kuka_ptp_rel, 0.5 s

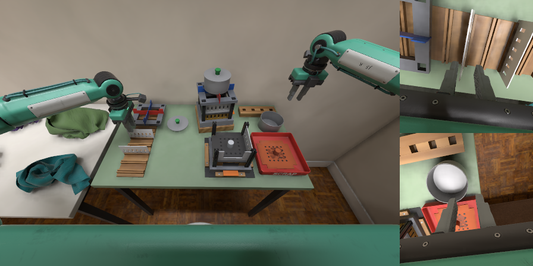R joints 98 55 -94 83 -86 92 -152, 657 -414 185, 1 0 -100, -1 -100 0, 30. L joints 87 56 -93 105 87 -85 -42, 569 304 92, 0 0 -100, -100 2 0, 26. Torso joints 567. Base. Head 0 50. Camera 132 0 573, 64 0 -77, 0 -100 0

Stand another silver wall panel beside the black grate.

R: PTP_REL {A1 -0.07, A2 0.01, A3 -0.02, A4 0.03, A5 -0.03, A6 -0.09, A7 0.01}
L: PTP_REL {A1 1.08, A2 -0.21, A3 -1.55, A4 0.01, A5 0.40, A6 0.78, A7 0.23}
SET_torso({t1 0.9})
